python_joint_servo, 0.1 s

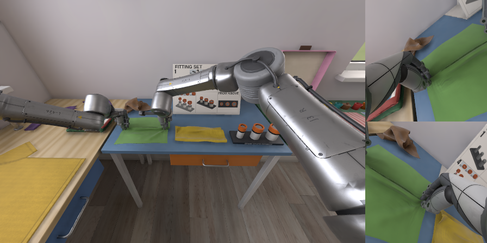R joints 105 19 -104 69 -104 56 -98, 699 99 779, 0 0 -100, 100 0 0, 0, tips 18 44 133, 26 58 135, 7 59 135, -11 47 61. L joints 97 71 -121 110 45 -36 89, 696 315 778, 0 -1 -100, -100 0 0, 0, tips 18 -45 132, 25 -61 134, 6 -60 134, -11 -47 60. Torso joints 544. Base. Head 0 38. Camera 143 2 1255, 78 0 -62, 0 -100 0
right.servo_j([1.824, 0.333, -1.817, 1.198, -1.810, 0.971, -1.715])
right.gripper.move(0.000)
right.move_thumb(0.018, 0.044, 0.133)
right.move_index(0.026, 0.058, 0.135)
right.move_middle(0.007, 0.059, 0.135)
right.move_ring(-0.011, 0.047, 0.061)
left.servo_j([1.688, 1.233, -2.118, 1.918, 0.785, -0.623, 1.557])
left.gripper.move(0.000)
left.move_thumb(0.018, -0.045, 0.132)
left.move_index(0.025, -0.061, 0.134)
left.move_middle(0.006, -0.060, 0.134)
left.move_ring(-0.011, -0.047, 0.060)
torso.move(0.544)
base.move(0.000, 0.000, 0.000)
head.move(0.001, 0.664)

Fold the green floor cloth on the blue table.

right.servo_j([1.842, 0.337, -1.828, 1.203, -1.790, 0.968, -1.718])
right.move_thumb(0.018, 0.051, 0.131)
right.move_index(0.025, 0.054, 0.134)
right.move_middle(0.006, 0.056, 0.133)
left.servo_j([1.705, 1.236, -2.121, 1.924, 0.806, -0.627, 1.544])
left.move_thumb(0.018, -0.051, 0.131)
left.move_index(0.024, -0.058, 0.133)
left.move_middle(0.007, -0.059, 0.133)
torso.move(0.545)
